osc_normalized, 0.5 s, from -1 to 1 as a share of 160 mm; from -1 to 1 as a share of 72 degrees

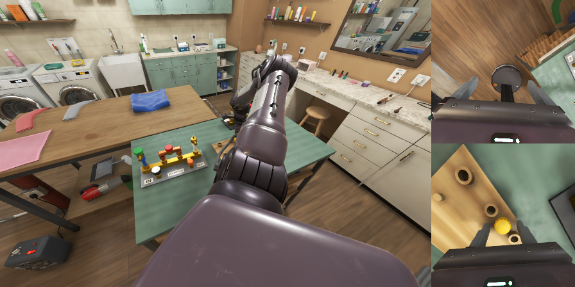R 177 -751 27, 0 1 -100, 24 -97 -1, 60. L 470 99 334, 0 0 -100, 0 -100 0, 110. Base. Head -70 44. Camera 82 -82 615, 24 -68 -69, -94 -34 0

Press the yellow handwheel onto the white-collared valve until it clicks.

[0.001, 0.004, -0.022, -0.003, 0.000, 0.000, 0.64, 0.000, 0.000, 0.000, 0.000, 0.000, 0.000, -1.00, 0.000, 0.000, 0.000, 0.000, 0.000]
